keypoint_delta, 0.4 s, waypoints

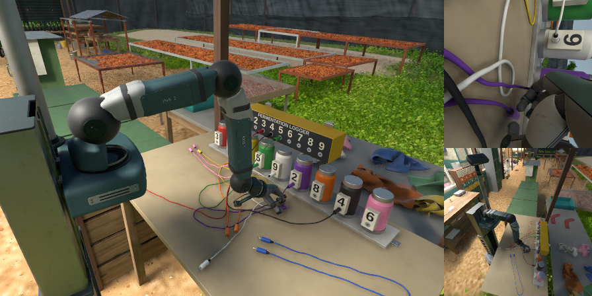R 239 671 807, 66 69 -28, 40 -1 92, 11, tips 17 27 107, 18 63 108, 7 43 74. Base. Camera 1540, 0 46 89, 100 0 0

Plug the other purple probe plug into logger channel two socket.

R501507501501500504497500496t500501500i500496500m500500501
